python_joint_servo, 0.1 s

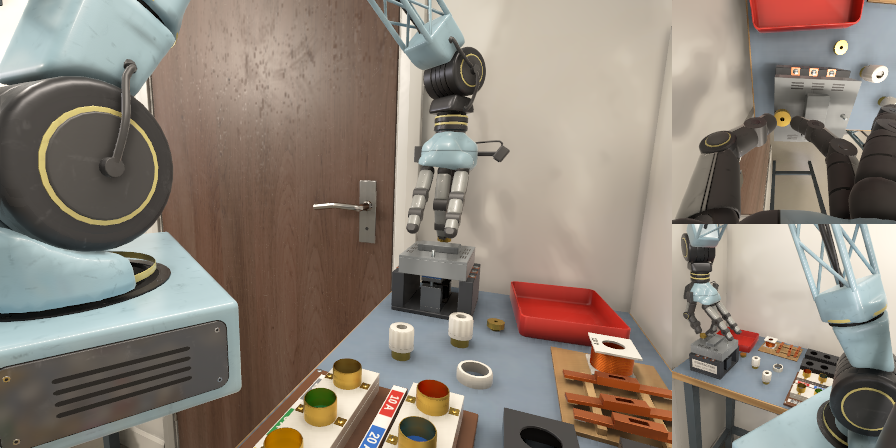R joints -30 25 -27 111 14 49 145, 642 83 142, -3 -2 -100, -85 -52 3, 18, tips 0 -22 176, 30 122 159, 0 19 178, -30 125 157. Torso joints 479. Camera 88 -397 264, 53 83 -17, 84 -54 0
arm.servo_j([-0.530, 0.430, -0.472, 1.934, 0.236, 0.863, 2.531])
arm.gripper.move(0.018)
arm.move_thumb(0.000, -0.022, 0.176)
arm.move_index(0.030, 0.122, 0.159)
arm.move_middle(0.000, 0.019, 0.178)
arm.move_ring(-0.030, 0.125, 0.157)
torso.move(0.479)

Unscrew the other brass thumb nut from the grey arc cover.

arm.servo_j([-0.583, 0.448, -0.547, 1.934, 0.295, 0.872, 2.817])
arm.gripper.move(0.010)
arm.move_thumb(0.000, -0.018, 0.176)
arm.move_index(0.030, 0.125, 0.157)
arm.move_middle(0.000, 0.014, 0.178)
